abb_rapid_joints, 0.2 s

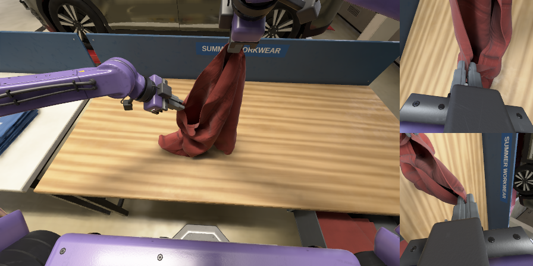R joints 138 29 82 97 -47 -103 9, 511 -57 1287, 58 3 -81, 81 0 58, 4. L joints 131 55 56 119 -57 -45 -24, 507 93 1089, 36 -56 -74, -92 -11 -37, 8. Torso joints 765. Base. Head 3 54. Camera 123 4 1471, 58 3 -81, 5 -100 0
T_ROB_R: MoveAbsJ [137.7,28.6,82.2,96.6,-46.7,-103.2,8.9], vmax, fine, tool0;
T_ROB_R: g_MoveTo 3.8;
T_ROB_L: MoveAbsJ [130.8,54.8,56.0,119.2,-56.7,-44.6,-24.0], vmax, fine, tool0;
T_ROB_L: g_MoveTo 7.6;
Set_torso [764.8];
Set_base [0.0,0.0,0.0];
Set_head [2.9,54.4];

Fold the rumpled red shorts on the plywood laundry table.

T_ROB_R: MoveAbsJ [137.7,28.7,82.2,96.6,-46.7,-103.3,8.9], vmax, fine, tool0;
T_ROB_R: g_MoveTo 1.4;
T_ROB_L: MoveAbsJ [125.0,53.1,57.7,118.1,-55.5,-38.0,-28.4], vmax, fine, tool0;
T_ROB_L: g_MoveTo 4.2;
Set_base [-0.1,0.0,0.0];
